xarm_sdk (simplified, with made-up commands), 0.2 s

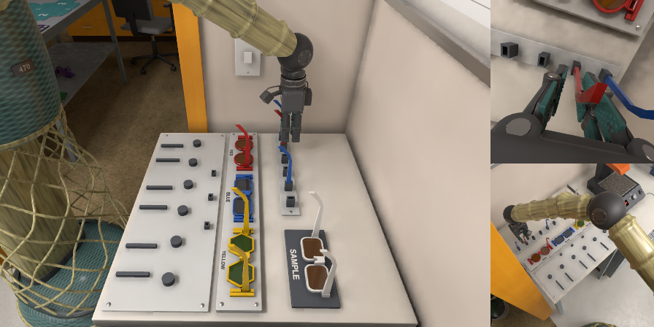R 844 216 64, 3 1 -100, -31 95 0, 25. Base. Camera 990 -554 592, -26 72 -64, 94 34 0
arm.set_servo_cartesian([844.4, 216.3, 63.7, 179.9, 2.1, -161.7])
arm.set_gripper_position(190)
base.move(0.0, 0.0, 0.0)

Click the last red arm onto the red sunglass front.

arm.set_servo_cartesian([844.3, 216.2, 63.7, 179.9, 2.0, -161.7])
arm.set_gripper_position(0)
